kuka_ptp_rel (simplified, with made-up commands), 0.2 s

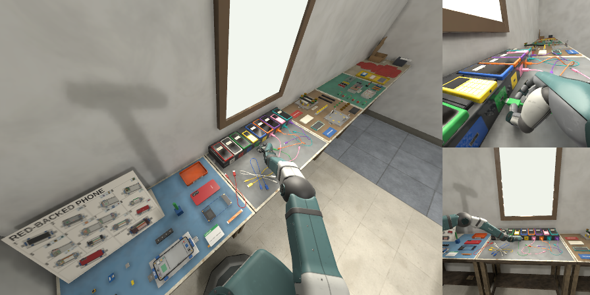R joints -44 83 52 -14 59, 621 599 20, 2 74 -67, 100 2 5, 4, tips 18 33 107, 18 60 109, 6 45 63. Torso joints 698. Base. Head 52 50. Camera -13 234 825, 40 51 -77, 79 -62 0

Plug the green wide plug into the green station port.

PTP_REL {A1 -0.14, A2 0.63, A3 -1.39, A4 0.42, A5 -0.28}
GRIP(0.0)
